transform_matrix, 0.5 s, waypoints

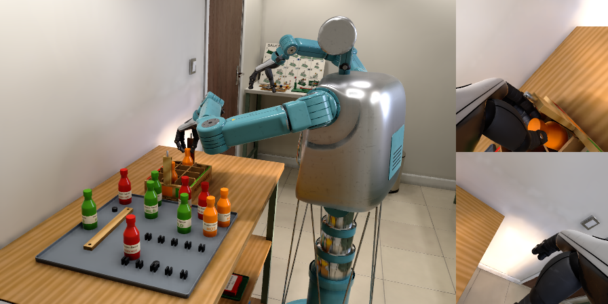R 493 -244 324, 0 0 -100, 100 0 0, 96, tips 15 -12 123, 21 106 124, 4 106 125. L 573 179 131, -1 1 -100, -98 -19 1, 17, tips 15 -30 125, 21 -62 125, 4 -63 126. Base. Camera -379 1369 664, 51 -79 -33, -83 -55 4
right matrix: 0.000 1.000 0.001 0.493 1.000 0.000 0.000 -0.244 0.000 0.001 -1.000 0.324; gripper: 0.096; thumb: 0.015 -0.012 0.123; index: 0.021 0.106 0.124; middle: 0.004 0.106 0.125
left matrix: 0.191 -0.982 -0.012 0.573 -0.982 -0.191 0.012 0.179 -0.014 0.009 -1.000 0.131; gripper: 0.017; thumb: 0.015 -0.030 0.125; index: 0.021 -0.062 0.125; middle: 0.004 -0.063 0.126
base: 0.000 0.000 0.000

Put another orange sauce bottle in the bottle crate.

right matrix: 0.000 1.000 0.001 0.493 1.000 0.000 0.000 -0.244 0.000 0.001 -1.000 0.323
left matrix: 0.191 -0.982 -0.013 0.573 -0.982 -0.191 0.013 0.179 -0.015 0.011 -1.000 0.129; gripper: 0.029; thumb: 0.015 -0.023 0.125; index: 0.021 -0.070 0.125; middle: 0.004 -0.070 0.126
